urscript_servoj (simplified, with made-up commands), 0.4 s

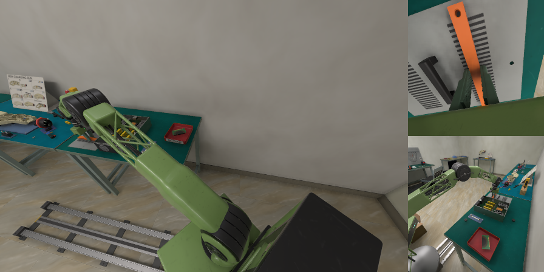R joints -18 64 52 0 64 -23, 1083 325 4, 0 0 -100, -65 76 0, 19. Torso joints 566. Camera 5 142 693, 57 -47 -67, -63 -78 0
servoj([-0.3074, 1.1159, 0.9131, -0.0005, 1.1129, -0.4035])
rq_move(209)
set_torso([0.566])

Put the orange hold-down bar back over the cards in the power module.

servoj([-0.3063, 1.0836, 0.9005, -0.0004, 1.1574, -0.4047])
rq_move(228)
